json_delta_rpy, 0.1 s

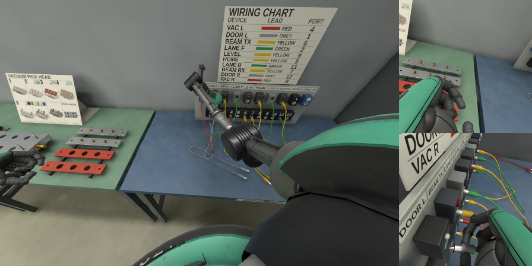R 603 -408 170, 42 -23 -88, -62 -78 -9, 1, tips 15 34 106, 22 55 108, 6 45 63, -10 43 55, -22 42 50. L 481 289 224, -22 -73 -65, -97 24 5, 11, tips 18 -28 106, 17 -65 108, 6 -43 74, -10 -40 66, -21 -39 60. Base. Head -28 45. Camera 79 -38 595, 61 -33 -72, -47 -88 1

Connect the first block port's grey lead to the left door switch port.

{"right": {"position": {"x": 2.0, "y": -0.8, "z": 0.1}, "grip": 0.00}}
